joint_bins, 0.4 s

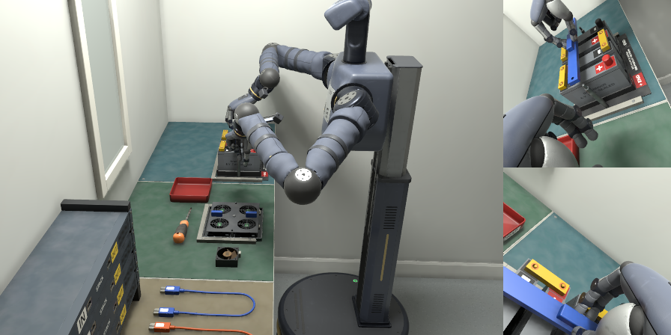R joints 89 49 -92 140 47 -90 92, 433 -136 150, 6 0 -100, 100 -1 6, 10, tips 15 32 124, 23 58 125, 6 58 125, -10 42 56, -22 42 51. L joints 55 57 -51 128 88 -72 -11, 399 131 148, -1 -1 -100, -27 96 0, 27, tips 15 -26 124, 24 -68 125, 6 -67 125, -10 -40 66, -21 -39 60. Torso joints 712. Base. Camera 339 1644 874, 2 -89 -45, -100 -3 0

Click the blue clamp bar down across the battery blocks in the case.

126 124 127 132 126 123 134 0 128 128 128 128 128 128 128 128 128 128 128 128 128 128 128 128 129 128 128 128 128 127 71 128 128 128 128 128 128 128 128 128 128 128 128 128 128 128 128 128 128 128
